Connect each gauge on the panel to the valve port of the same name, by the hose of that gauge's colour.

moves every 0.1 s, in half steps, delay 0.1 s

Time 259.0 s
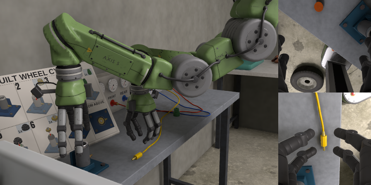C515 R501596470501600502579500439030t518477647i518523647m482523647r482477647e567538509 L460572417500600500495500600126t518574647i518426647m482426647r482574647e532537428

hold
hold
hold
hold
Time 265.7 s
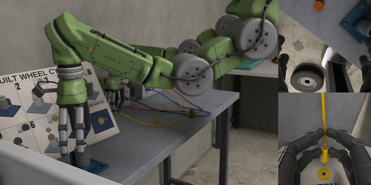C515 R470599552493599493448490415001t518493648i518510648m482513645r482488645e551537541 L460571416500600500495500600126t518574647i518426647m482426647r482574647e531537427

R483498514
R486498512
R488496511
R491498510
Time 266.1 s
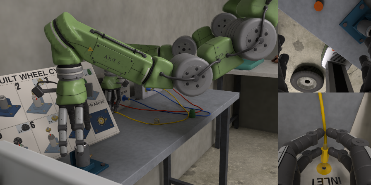C515 R466599554493599493447490416001t518493648i518510648m482513645r482488645e546534543 L460571417500600500495500600126t518574647i518426647m482426647r482574647e531537427

R491496510501500503500
R491496510503500505500
R488494511
R488496511503502505500
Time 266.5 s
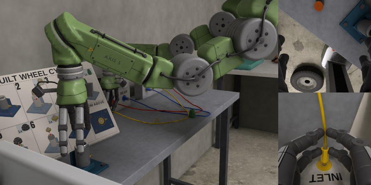C515 R464599556492599493448490415001t518493648i518510648m482513645r482488645e545532544 L460571416500600500495500600126t518574647i518426647m482426647r482574647e531537427

R486496512
R483492515503500505500
R479492521
R474492521
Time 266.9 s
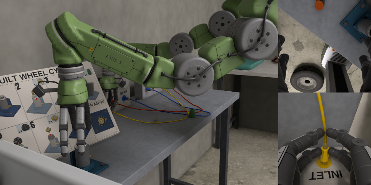C515 R462599556491599494447490416001t518493648i518510648m482513645r482488645e543531544 L461571416500600500495500600126t518574647i518426647m482426647r482574647e531537427

hold
Rt500527483i500462475m500469482r500531482
R491496510t500518489i500472483m500477489r500522489
R496496505t500499496i500495494m500495497r500504497
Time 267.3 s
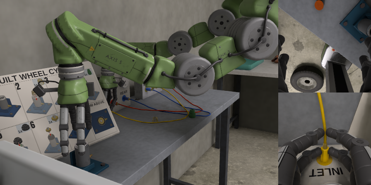C515 R461599557490599494447490416001t518493648i518510648m482512645r482488645e542529545 L461571416500600500495500600126t518574647i518426647m482426647r482574647e531537427

R499498502t500486499i500511498m500509501r500491501
R504498501t500484499i500515499m500511501r500489501
Rt500485501i500517501m500512502r500489502
Rt500494500i500508501m500506501r500494501
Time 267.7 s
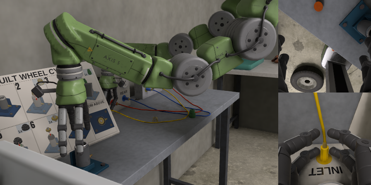C515 R461599557489599495447490416018t518482646i518516645m482518646r482482646e544532544 L459572417500600500495500600126t518574647i518426647m482426647r482574647e531537427

R507496498t500500501i500502501r500499501
Rm500499500r500501500
Rt500501500
Ri500499500
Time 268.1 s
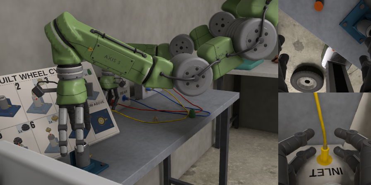C515 R462599557489599495447490416031t518477647i518524647m482524647r482476647e545532544 L460571416500600500495500600126t518574647i518426647m482426647r482574647e531537427

R504494501t500501500r500501500
R509482499
R525466495
R547452490501500498500
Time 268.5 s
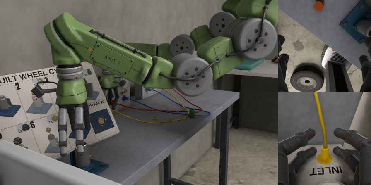C515 R462597557489599495447490416029t518478647i518523647m482523647r482477647e545533544 L460572417500600500495500600126t518574647i518426647m482426647r482574647e531537427

R573450487
R598460489501498496500
R614476492502498494500
R618488493502498492500
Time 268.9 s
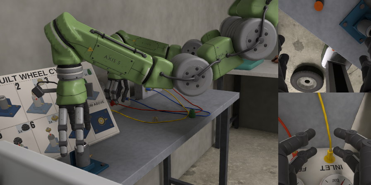C515 R477588555489599496448491415029t518478647i518523647m482523647r482478647e558539541 L460571416500600500495500600126t518574647i518426647m482426647r482574647e531537427

R619498493503498490500
R619506493503498490500
R619512493502498492500
R619516493502498492500
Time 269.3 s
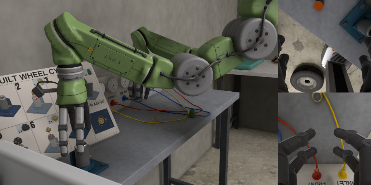C515 R502586553493600498449495414029t518478647i518523647m482523647r482478647e578545537 L460571417500600500495500600126t518574647i518426647m482426647r482574647e531537427

R607522494503498490500
R585526495502498492500
R562526496500498494500
R538520499
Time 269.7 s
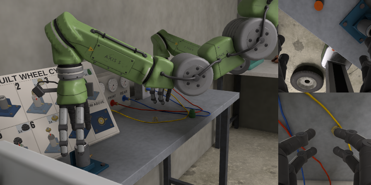C515 R524590552498600500450499414029t518478647i518523647m482523647r482478647e598548533 L460571416500600500495500600126t518574647i518426647m482426647r482574647e531537427

R519514500501498496500
hold
hold
hold
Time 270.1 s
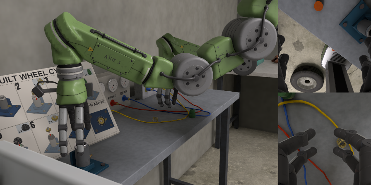C515 R529594552500600501451500413029t518478647i518523647m482523647r482478647e602548532 L460571417500600500495500600126t518574647i518426647m482426647r482574647e531537427

hold
hold
B492497500
B477492500
B463487500
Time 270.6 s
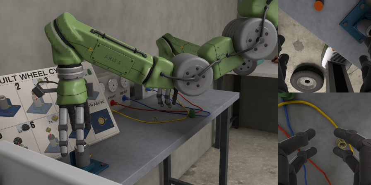C515 R530594552501600501451501413029t518478647i518523647m482523647r482478647e603548532 L460572417500600500495500600126t518574647i518426647m482426647r482574647e532537427

B454483500
B450482500
B452483500
B462486500
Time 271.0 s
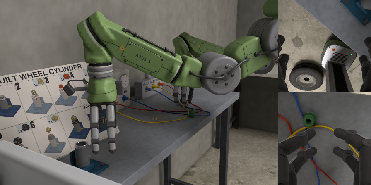C515 R550593554500600501451500413029t518478647i518523647m482523647r482478647e623548534 L481571419500600500495500600126t518574647i518426647m482426647r482574647e553537430

B477491500
hold
hold
hold
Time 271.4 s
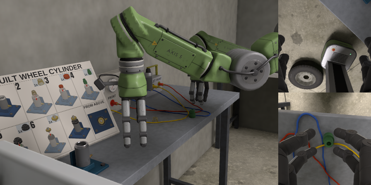C515 R564593556499600500451500413029t518478647i518523647m482523647r482478647e634548536 L495570421499600500495500600126t518574647i518426647m482426647r482574647e563537431

hold
hold
hold
hold
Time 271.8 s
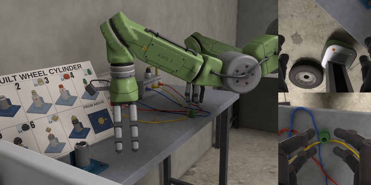C515 R560594555501600501451501413029t518478647i518523647m482523647r482478647e634548535 L491572420501600500495500600126t518574647i518426647m482426647r482574647e563537431

hold
hold
hold
R496514499
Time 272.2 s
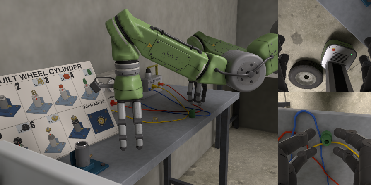C515 R562594556500600500451500413029t518478647i518523647m482523647r482478647e634548536 L492571421500600500495500600126t518574647i518426647m482426647r482574647e563537431

R497528497
R501538498
R500540500t500504500i500497500m500497500r500503500
R500534500t500506500i500494500m500495500r500505500
